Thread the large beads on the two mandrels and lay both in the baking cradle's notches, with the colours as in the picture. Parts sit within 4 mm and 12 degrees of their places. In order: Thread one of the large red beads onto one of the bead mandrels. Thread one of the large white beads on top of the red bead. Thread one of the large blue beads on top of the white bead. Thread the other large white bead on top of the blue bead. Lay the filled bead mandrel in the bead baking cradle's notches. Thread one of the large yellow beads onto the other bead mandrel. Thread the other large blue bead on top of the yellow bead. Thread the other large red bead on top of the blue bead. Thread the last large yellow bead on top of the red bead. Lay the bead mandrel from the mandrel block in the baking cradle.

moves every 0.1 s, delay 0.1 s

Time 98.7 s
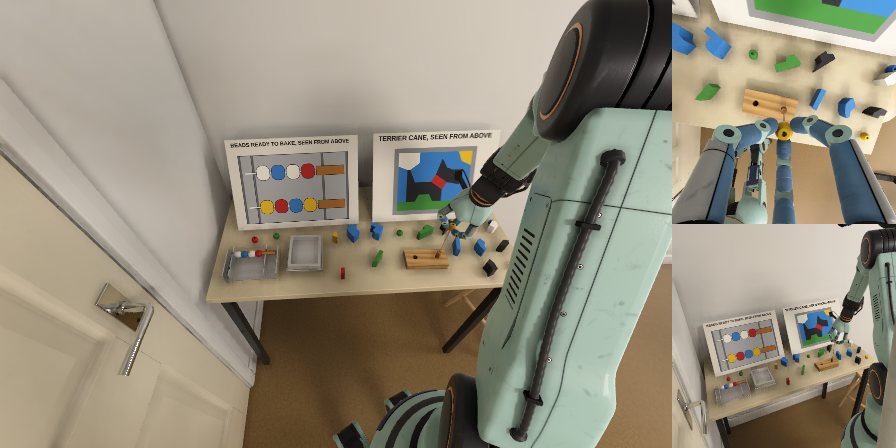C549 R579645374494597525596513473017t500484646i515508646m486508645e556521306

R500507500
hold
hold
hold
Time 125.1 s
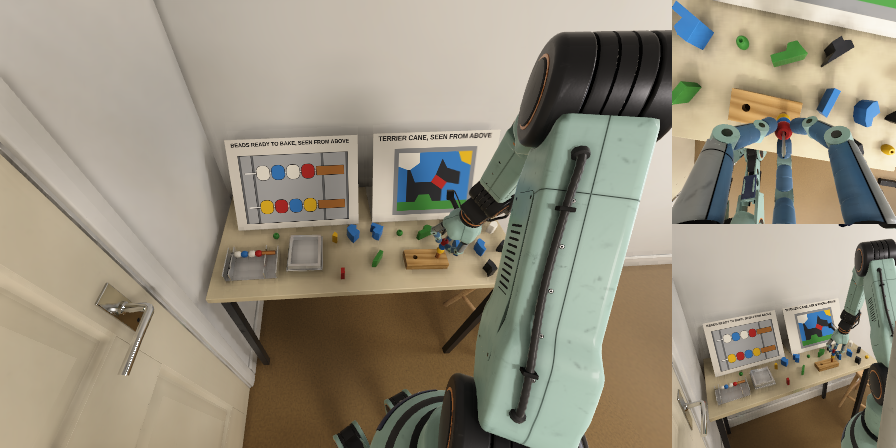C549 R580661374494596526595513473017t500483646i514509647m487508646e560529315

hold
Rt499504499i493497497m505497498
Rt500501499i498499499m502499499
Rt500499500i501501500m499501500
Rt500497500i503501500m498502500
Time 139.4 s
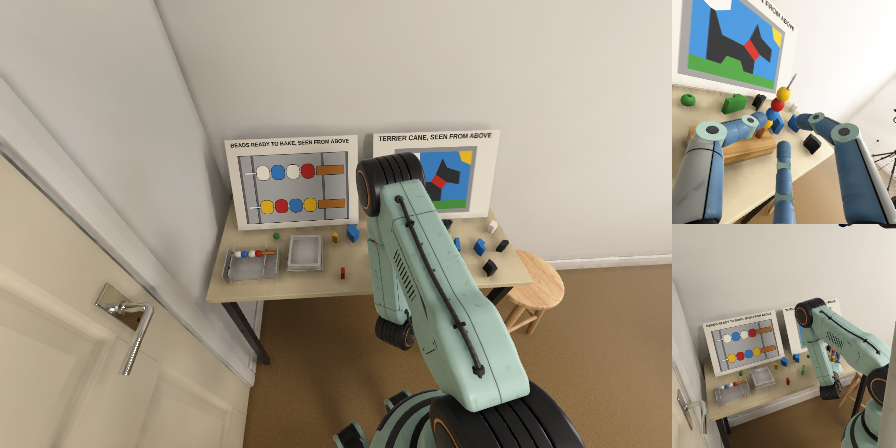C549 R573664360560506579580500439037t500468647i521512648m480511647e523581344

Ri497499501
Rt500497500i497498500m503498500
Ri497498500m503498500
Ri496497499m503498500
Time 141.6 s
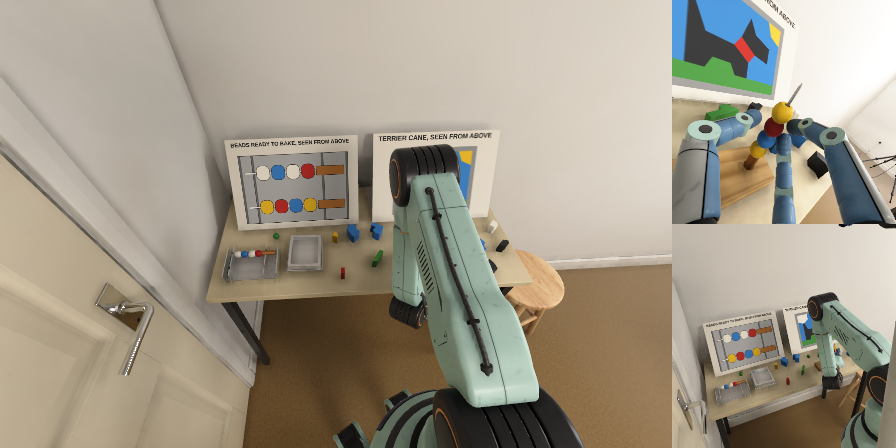C549 R582664372560505580580501440021t500465647i509505647m491505647e537578345

Rt500505500i496497500m504497500
Rt500505500m504498500
Rt500506500
R500501500502500502500t500504498i492496495m507497496
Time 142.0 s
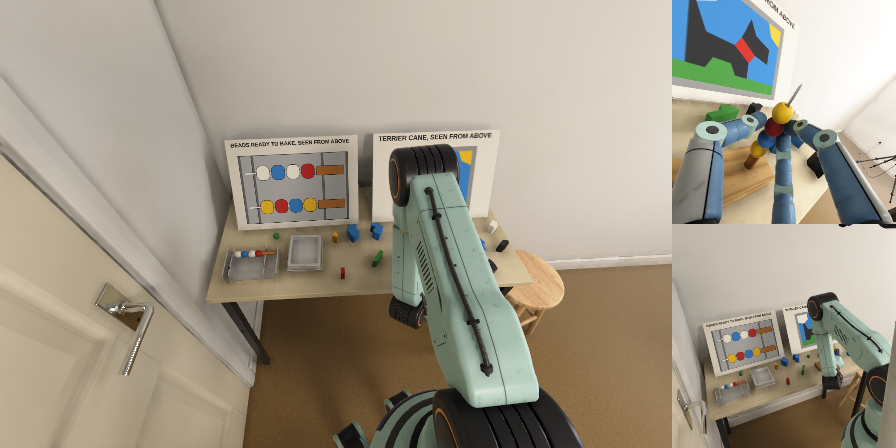C549 R582664372560505580580501440014t500470647i507503648m493503648e537577345

R500501500506500504500t500512495i483490487m516491488
R500502500509500505500t500519491i474486479m524486480
R499502501510500506500t500521491i473485478m525486479
R499500501509500506500m525487480
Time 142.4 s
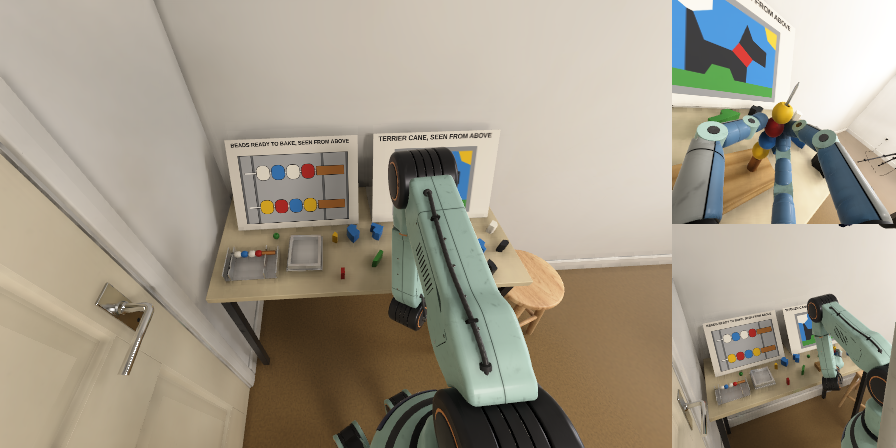C549 R582664372560501580579512440010t500472646i505502647m495502646e537581346

R499497501506500504500
R499493501503500502500
R499492501
R500495501
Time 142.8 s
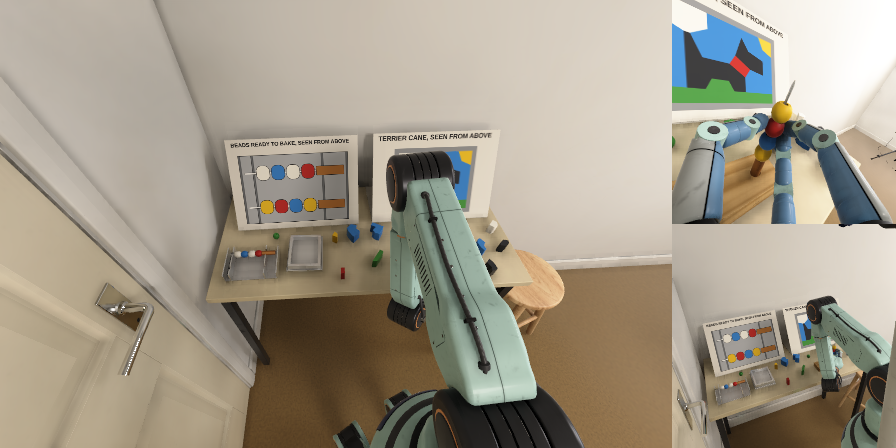C549 R581662373560498580578520441010t500472646i505502647m495502646e536580346

hold
R500499500
hold
hold
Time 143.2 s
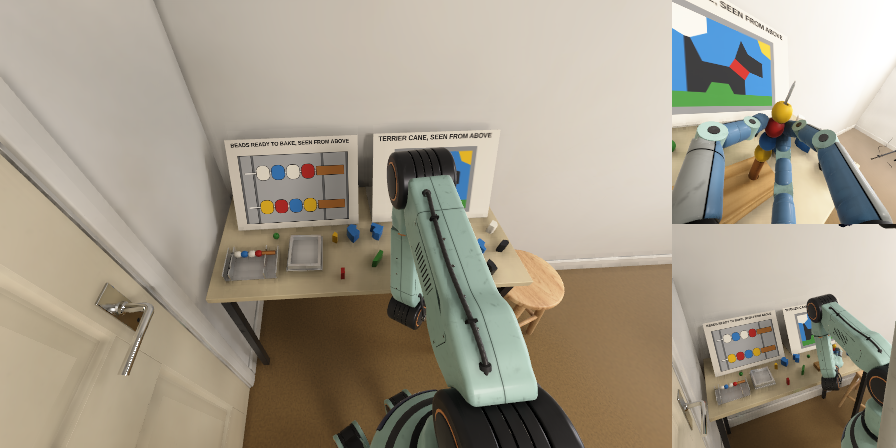C549 R581662373560498580578520441010t500472646i505502647m495502646e536579346

hold
hold
hold
hold
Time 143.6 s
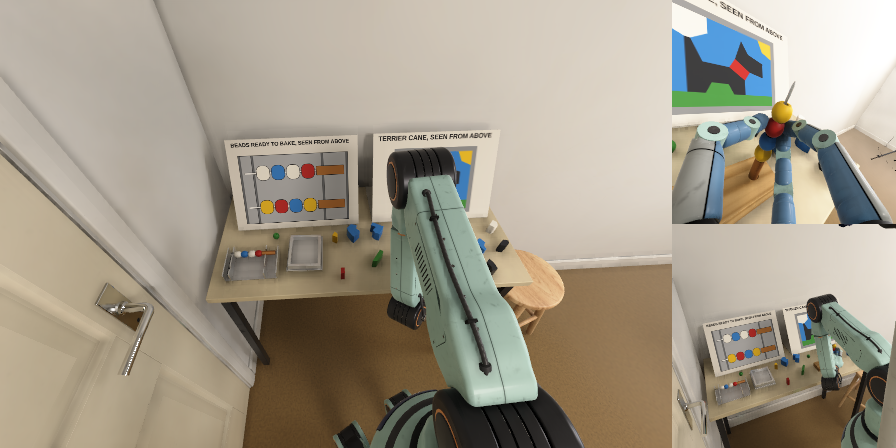C549 R581661373560498580578520441010t500472646i505502647m495502646e536579346

hold
hold
hold
R498500503497500498500t500519492i474486480m524487481
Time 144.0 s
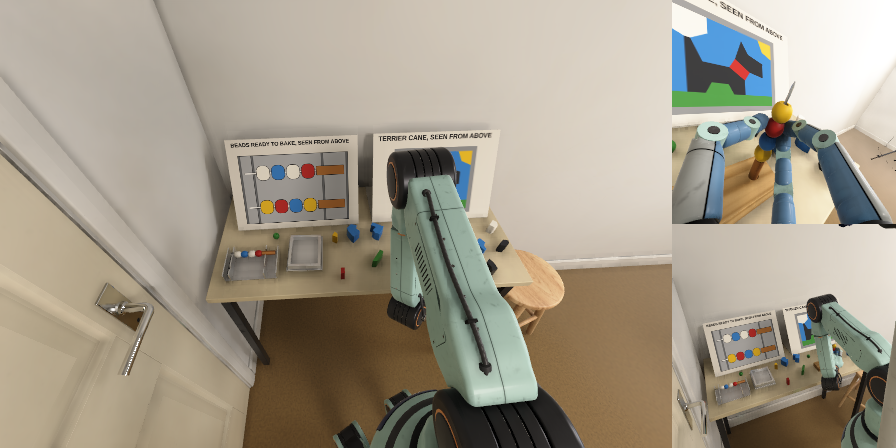C549 R581661373560498580578520441010t500472646i505502647m495502646e536579346

R496499506494500496500t500518493i476487482m522488483
R494498509490500493500t500517494i477488483m522489484
R493497512486500491500t500516494m521489485
R492498513485499491500i478488484m520489485
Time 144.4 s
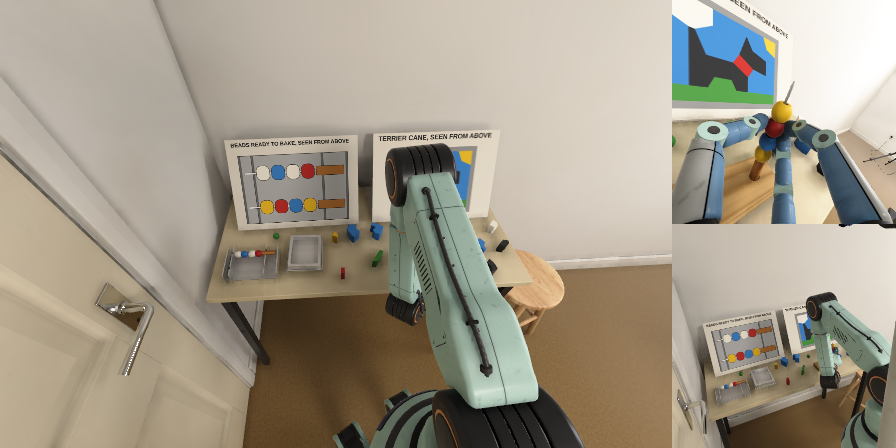C549 R579661376560502580579507440010t500472646i506502647m495502646e534574344

R491499513484498491500
R492500513484497491500t500515494i478489484
R492501514484495491500i479489485m520490486
R493503513484495492500
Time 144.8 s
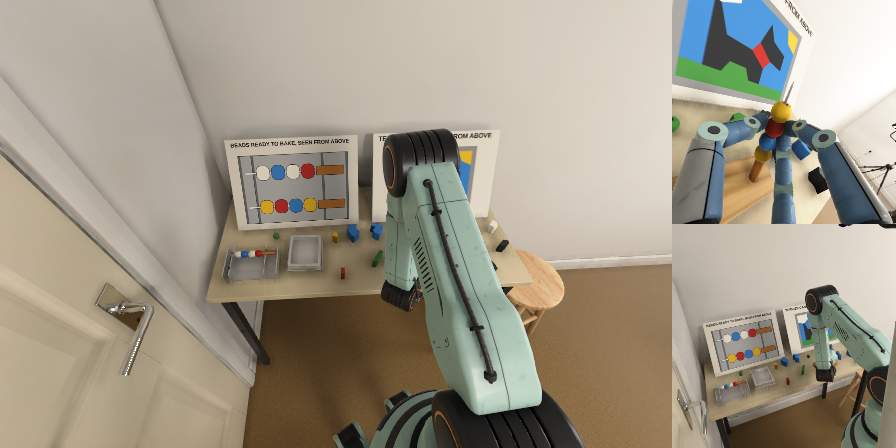C549 R576661382558513580581481444010t500472646i506502647m495502646e533566341

R494504512483495492500m519490486
R494505511483494493500
R495506511484493493500
R495506510483494493500
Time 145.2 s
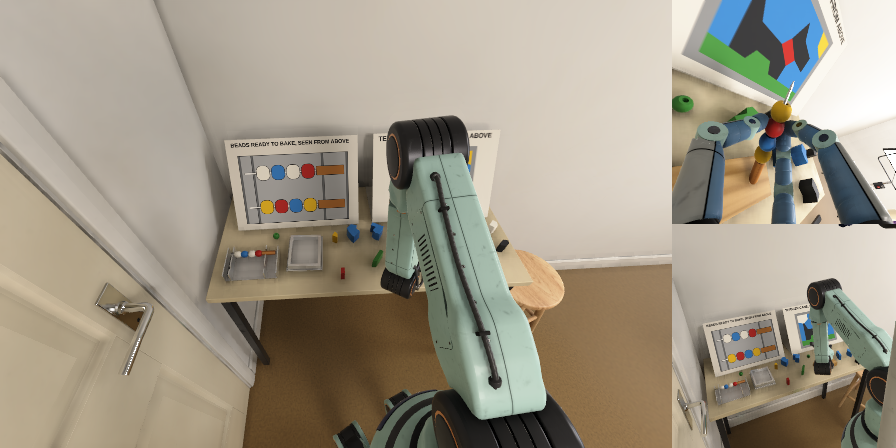C549 R573664387554526580581458459010t500472646i506502647m495502646e534560339

R495507509483496494500
R496507508483496494500
R496507508482496493500
R497508507482496494500
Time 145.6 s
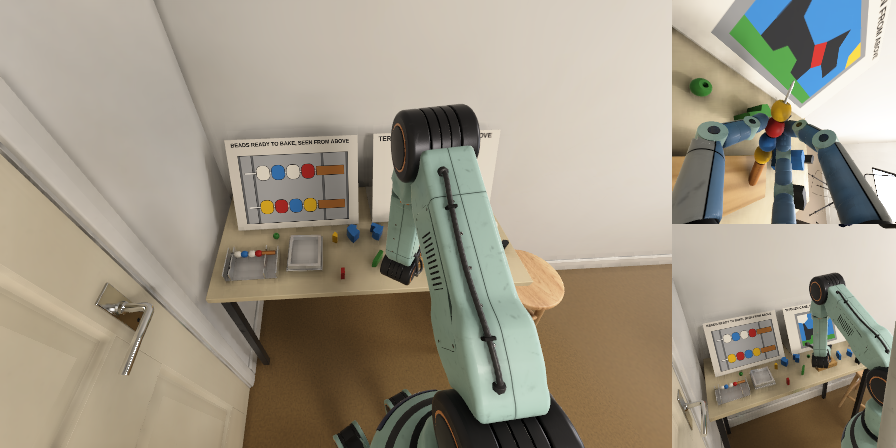C549 R571667391552541575578441478010t500472646i506502647m495502646e534555336

R497508506483497494500
R498506505482498493500
R497504505482498492500
R498502504483499492500
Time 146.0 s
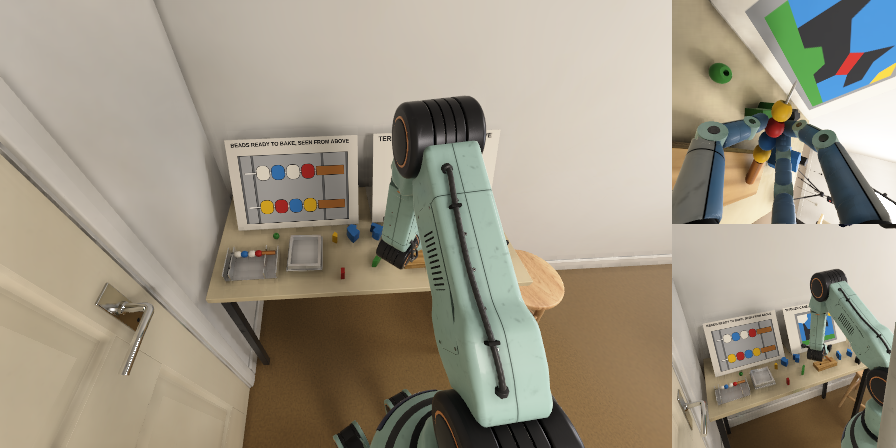C549 R570670393554554565571430498010t500472646i505502647m495502646e533552334

R499501504483499492500
R499495504483499493500
R496487503484499495500
R484480499487497496500
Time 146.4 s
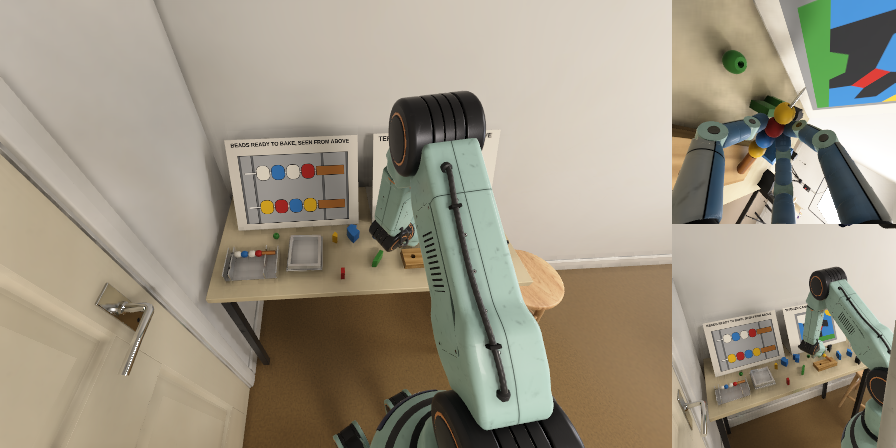C549 R569670394559562551563425518010t500472646i505502647m495502646e532548332

R470478495489494497500
R458482491491491498500
R451487490493489499500
R449490490494488499500
